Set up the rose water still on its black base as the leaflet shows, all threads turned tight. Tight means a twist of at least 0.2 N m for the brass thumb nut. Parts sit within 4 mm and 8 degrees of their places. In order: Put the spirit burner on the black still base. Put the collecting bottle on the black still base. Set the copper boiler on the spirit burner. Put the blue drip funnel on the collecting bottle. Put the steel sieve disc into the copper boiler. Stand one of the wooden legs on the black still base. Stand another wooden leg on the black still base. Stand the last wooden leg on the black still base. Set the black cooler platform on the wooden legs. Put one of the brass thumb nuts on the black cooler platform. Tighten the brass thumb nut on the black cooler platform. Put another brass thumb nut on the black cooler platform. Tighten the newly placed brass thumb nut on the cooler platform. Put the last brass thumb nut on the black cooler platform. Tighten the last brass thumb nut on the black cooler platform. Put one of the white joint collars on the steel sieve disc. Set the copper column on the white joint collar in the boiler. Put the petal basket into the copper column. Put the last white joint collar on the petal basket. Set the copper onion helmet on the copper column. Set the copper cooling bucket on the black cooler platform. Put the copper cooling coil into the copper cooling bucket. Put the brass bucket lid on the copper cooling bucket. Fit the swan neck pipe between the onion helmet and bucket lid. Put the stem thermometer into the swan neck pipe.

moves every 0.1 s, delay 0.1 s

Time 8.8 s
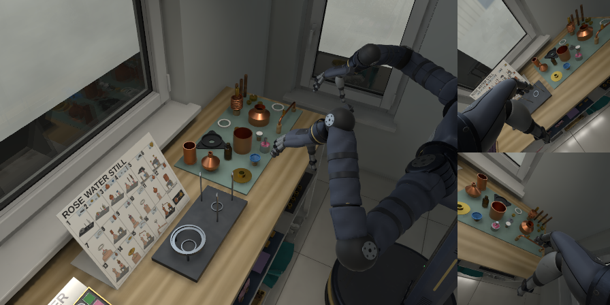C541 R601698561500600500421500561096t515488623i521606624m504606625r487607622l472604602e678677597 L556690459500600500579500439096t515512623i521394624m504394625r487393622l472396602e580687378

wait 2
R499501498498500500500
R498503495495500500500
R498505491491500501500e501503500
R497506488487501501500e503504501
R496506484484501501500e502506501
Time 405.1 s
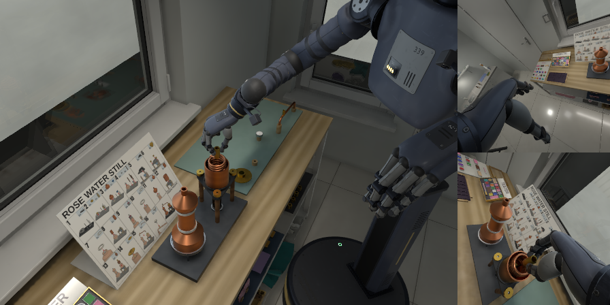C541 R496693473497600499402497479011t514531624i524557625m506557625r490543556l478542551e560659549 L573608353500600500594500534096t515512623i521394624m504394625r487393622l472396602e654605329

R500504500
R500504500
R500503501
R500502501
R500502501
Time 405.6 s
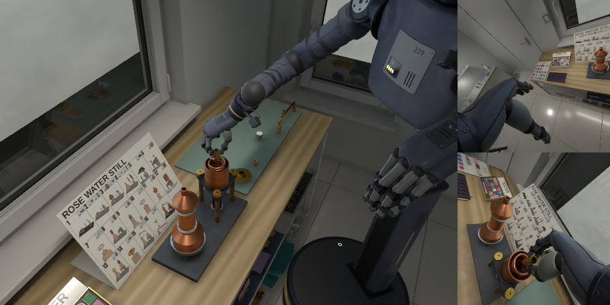C541 R496696473497600499402497479011t514531624i524557625m506557625r490543556l478542551e561659549 L573608353500600500594500534096t515512623i521394624m504394625r487393622l472396602e654605329

R501502500
R501503500
R500504500
hold
hold
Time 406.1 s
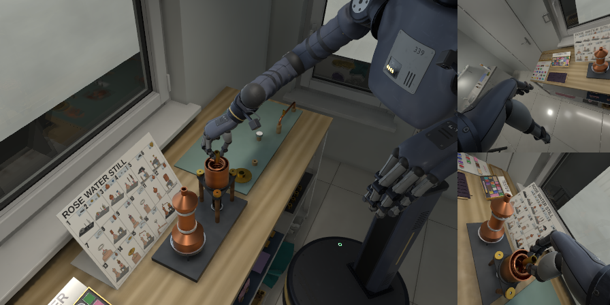C541 R496697473497600499402497479011t514531624i524557625m506557625r490543556l478542551e561660548 L573608353500600500594500534096t515512623i521394624m504394625r487393622l472396602e654605329

hold
R500504500
R500509500
R501510500
R501507500
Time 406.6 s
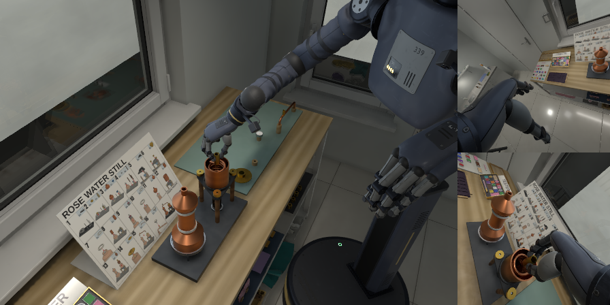C541 R496701473497600499402497479011t514531624i524557625m506557625r490543556l478542551e562661548 L573608353500600500594500534096t515512623i521394624m504394625r487393622l472396602e654605329

R501504500
hold
R500500500
hold
Rt502509498i499494498m500497499
Rt501503499i500498499m500499499
Rt500499500i500501500m500501500
Rt500498500i500502500m500502500
Rt500497500i500503500m500503500
Rt500496500i500504500m500504500
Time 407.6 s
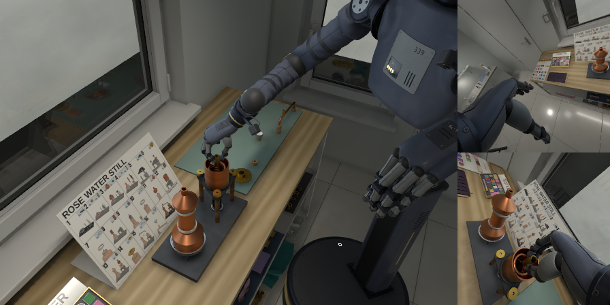C541 R496701473497600499402497479015t514529624i524559625m506559625r490543556l478542551e563661548 L573608353500600500594500534096t515512623i521394624m504394625r487393622l472396602e654605329

Rt501489500i500514500m500514500r500498504l501498503
Rt501492500i500513500m500513500r500499504l500499503
Rr500498507l500498505
Rr500499505
Ri500501500r500500504l500500502
